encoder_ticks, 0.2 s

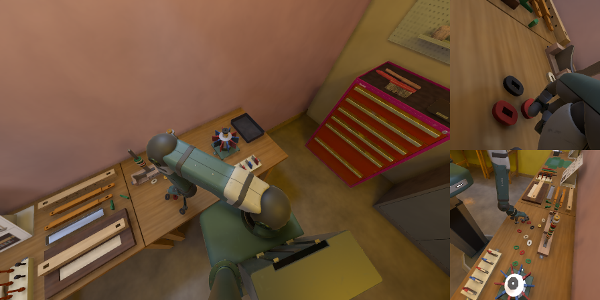R joints -44 73 114 -45 -15, 375 318 23, 14 -9 -99, 55 83 1, 29, tips 16 16 107, 16 77 108, 6 43 74. Torso joints 780. Base. Camera 5 150 978, 51 -18 -84, -33 -94 0
1542,2879,3341,1536,1875,29,16,16,107,16,77,108,6,43,74,780,0,0,2048

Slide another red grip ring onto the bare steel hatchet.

1594,2884,3368,1514,2070,29,16,16,107,16,76,108,6,43,74,780,0,0,2048
